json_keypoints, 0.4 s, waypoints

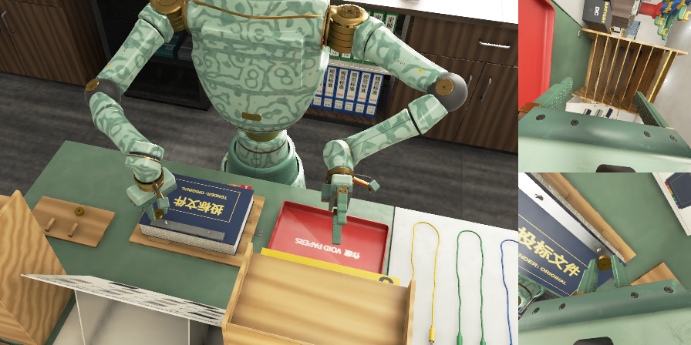R 543 -157 104, 0 -1 -100, 82 -57 1, 25. L 544 304 170, 97 11 -21, 21 1 98, 110. Base. Camera 1249 269 1147, -65 -14 -75, -22 98 0
{"right": {"points": [542.7, -155.6, 224.3, 524.6, -144.1, 104.1, 561.4, -169.6, 104.5]}, "left": {"points": [427.9, 290.6, 195.9, 558.3, 304.1, 234.0, 530.7, 303.3, 107.0]}, "base": [0.0, 0.0, 0.000]}

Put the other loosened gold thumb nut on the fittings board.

{"right": {"points": [538.7, -221.1, 229.2, 537.9, -211.8, 109.1, 539.6, -231.8, 109.2]}, "left": {"points": [428.1, 290.0, 196.0, 558.5, 303.4, 234.0, 530.8, 302.7, 107.0]}, "base": [0.1, 0.1, 0.000]}
